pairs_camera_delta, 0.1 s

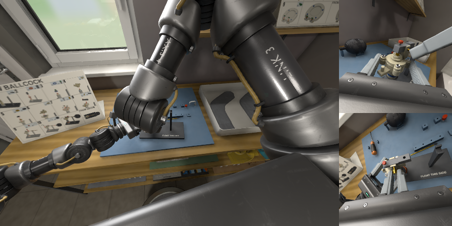R -91 15 507, -22 4 97, 96 17 21, 10. L -112 17 557, 77 -44 46, 64 58 -51, 72. Base. Head -16 50. Camera 1400, 0 -65 -76

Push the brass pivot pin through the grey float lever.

R: position x=-1 y=-5 z=+3 rotation rx=+0.7 ry=+0.1 rz=+0.2 grip=-4 | L: position x=-1 y=+1 z=+2 rotation rx=+0.6 ry=-0.2 rz=+0.6 grip=-10 | base forward=+0 left=+0 turn_left=+0.0
